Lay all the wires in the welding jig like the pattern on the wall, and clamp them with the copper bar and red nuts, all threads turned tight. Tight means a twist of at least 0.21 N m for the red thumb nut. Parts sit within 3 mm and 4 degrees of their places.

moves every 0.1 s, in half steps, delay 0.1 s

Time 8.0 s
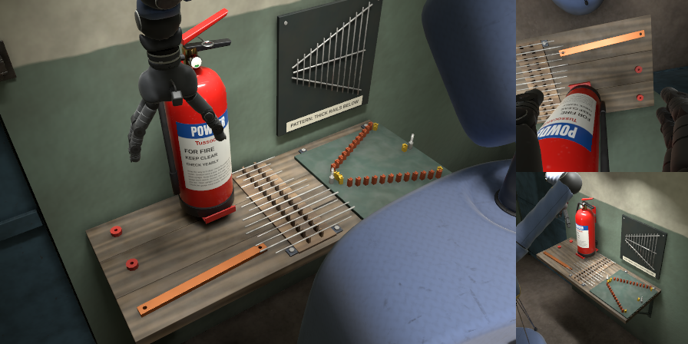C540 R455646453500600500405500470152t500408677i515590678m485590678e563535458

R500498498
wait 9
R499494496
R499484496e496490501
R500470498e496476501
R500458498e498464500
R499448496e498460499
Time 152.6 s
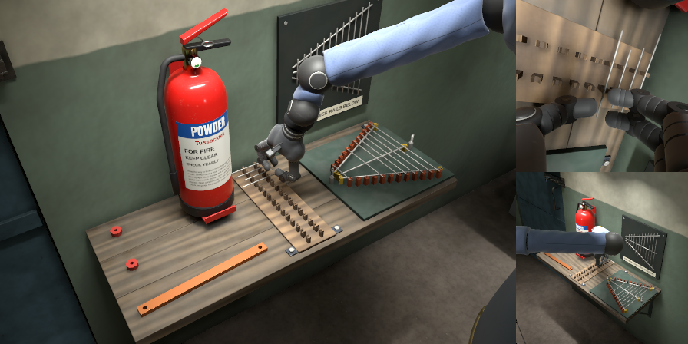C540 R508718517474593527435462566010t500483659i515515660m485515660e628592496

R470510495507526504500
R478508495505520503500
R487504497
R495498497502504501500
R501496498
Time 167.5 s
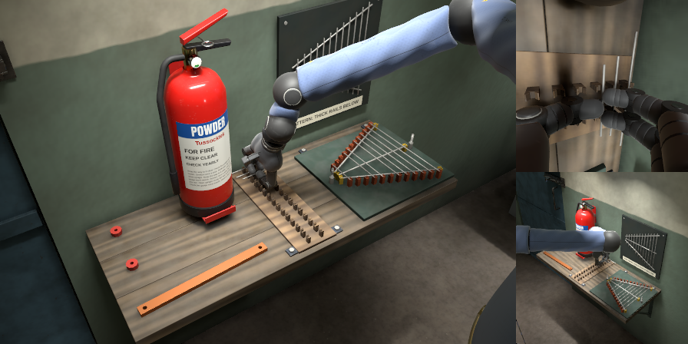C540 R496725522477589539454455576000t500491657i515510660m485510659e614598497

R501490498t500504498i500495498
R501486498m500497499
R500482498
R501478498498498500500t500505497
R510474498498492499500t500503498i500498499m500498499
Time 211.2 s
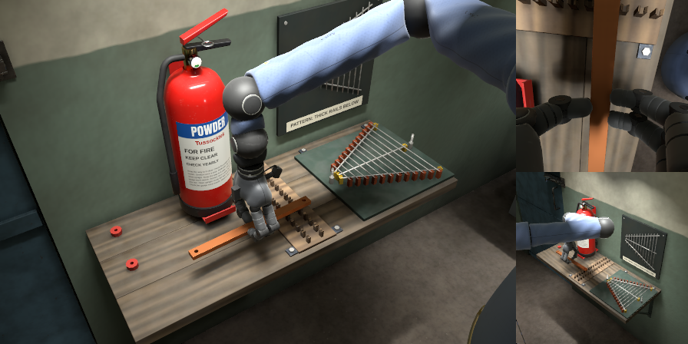C540 R495714458501600500555499416018t500477658i515518660m485518660e588593497

R573474560e592482506
R573476560e589482503
R575478562e586480499
R575480562
R576480564500502500500
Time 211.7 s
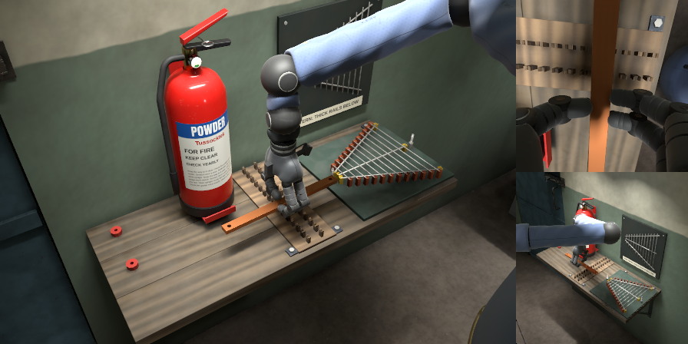C540 R512711472501600500554500416018t500477658i515518660m485518660e612588498

R576480564
R578482563
R575484562
R575486562
R575484562t500513493i500488494
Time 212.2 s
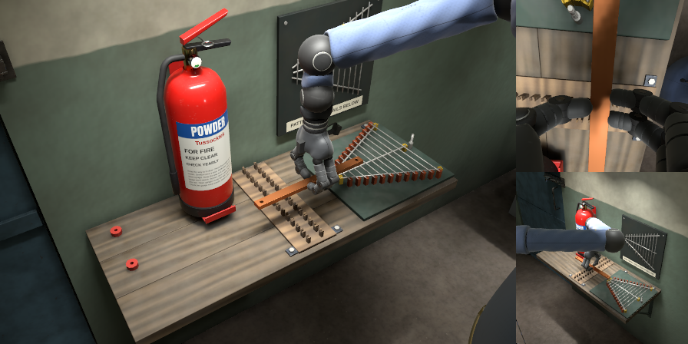C540 R534708491501600500554499416018t500477658i515518660m485518660e634585495

R575486562502502500500
R573488560
R570490557
R567490555
R565490554
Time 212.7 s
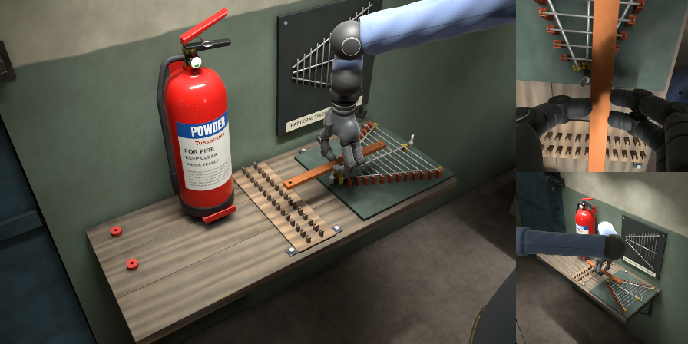C540 R553707508501600500553500415018t500477658i515517660m485518660e652582491

R563492552
R560494549502502500500
R559494545
R554496542e524500490
R549498539e520502491
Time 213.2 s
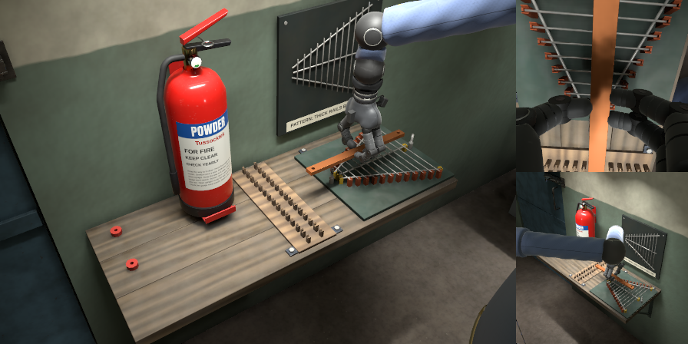C540 R567707520501600500552500415018t500477658i515517660m485518660e662580486

R544500536e515502492
R541500531e511498495
R535502526e507500496
R530504521502502501500e505502497
R522506515
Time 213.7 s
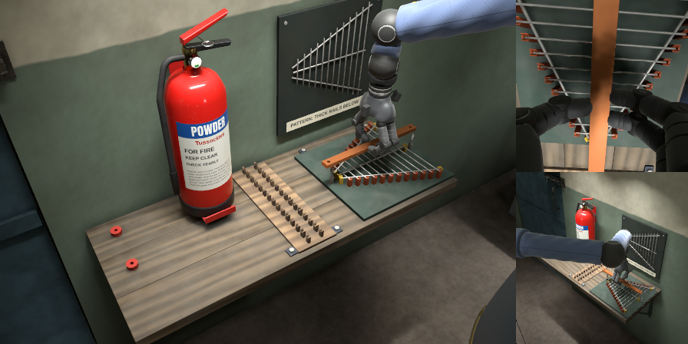C540 R580709531501600500552500415018t500477658i515517660m485518660e667579484

R517504510503500503500
R509500504
hold
hold
R500490498
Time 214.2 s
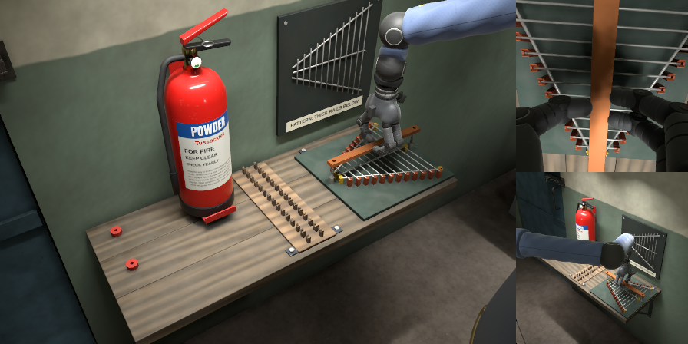C540 R583712534499600501552501415018t500477658i515517660m485518660e669579483

hold
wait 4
R499498496
R499506494502502500500
R500508494
R501504496502500500500
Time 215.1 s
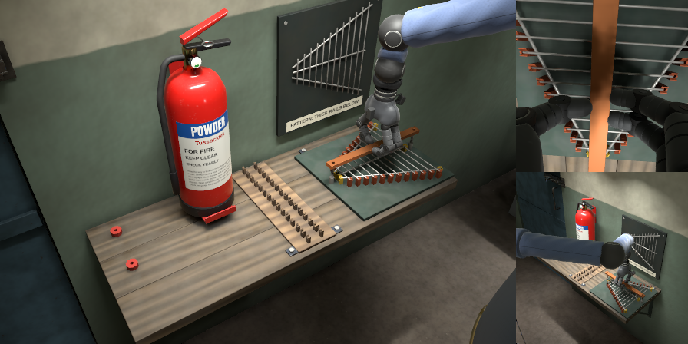C540 R583714534500600502551502414018t500477658i515517660m485518660e669579483

R501500498
R501498498
R501500498
R500504498
R500510498
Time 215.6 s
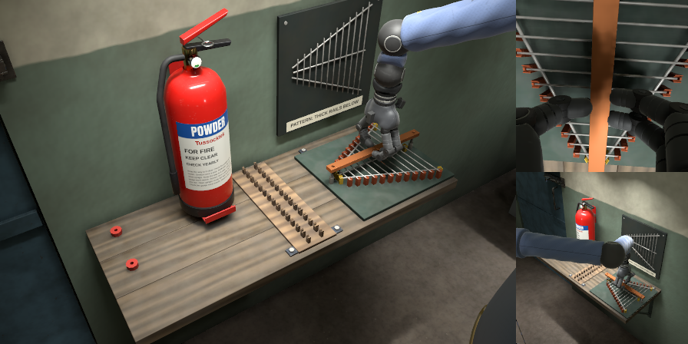C540 R583717534500600502551502414018t500477658i515517660m485518660e668580484

R501512498
R501512498
R501510498
R501506498
R501506498t500510495i500491495m500492496
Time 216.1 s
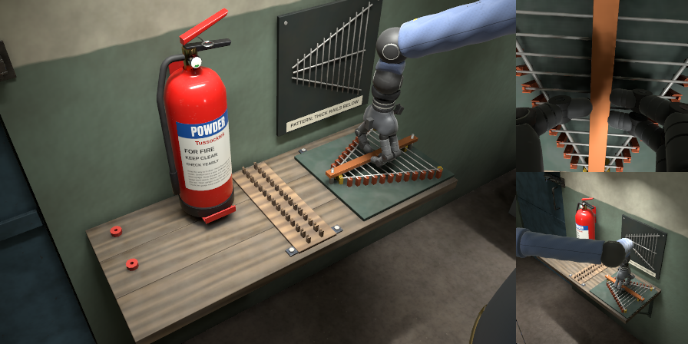C540 R583721534500600502551502414018t500477658i515517660m485518660e665580485

Rt500503499i500497499m500497499
Rt500499500i500501500m500501500
Rt500498499i500502500m500502500
Rt500497499i500503500m500503500
Rt500496500i500504500m500504500
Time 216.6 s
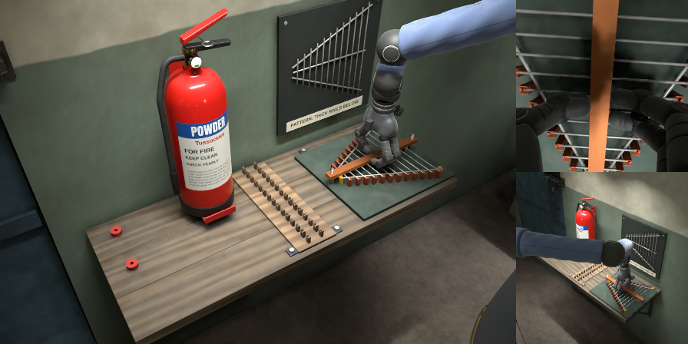C540 R583723534500600502551502414022t500474659i515519660m485519660e665580485

Rt500494500i500509500m500509500
Rt500497500m500507500
Rt500499500
Rt500501500i500502500
Rm500501500
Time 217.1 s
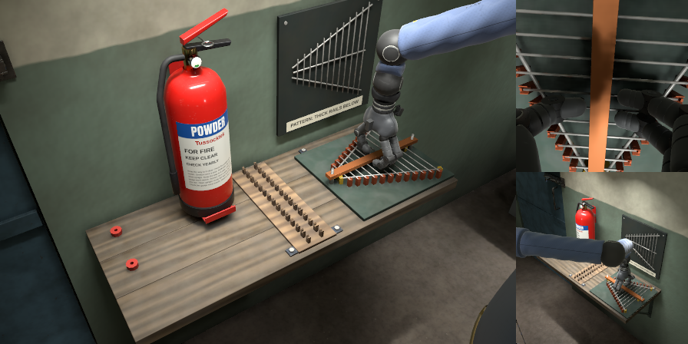C540 R583723534500600502551502414035t500469658i515527660m485527660e665580485

Rm500501500
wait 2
R499490496
R501482496
R501472498
R497466495t500498500i500502500m500502500
R478464477500498500500
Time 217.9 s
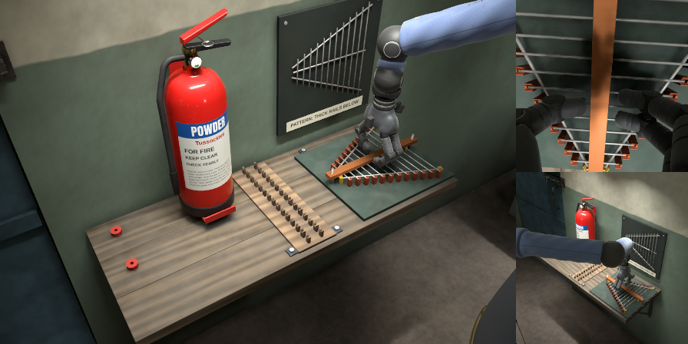C540 R583719534500600503551502414035t500470658i515528660m485528660e666580485

R454468456502496500500t500499500
R431476439504494499500
R419480430504490499500
R415484424504488499500
R415488422506488499500
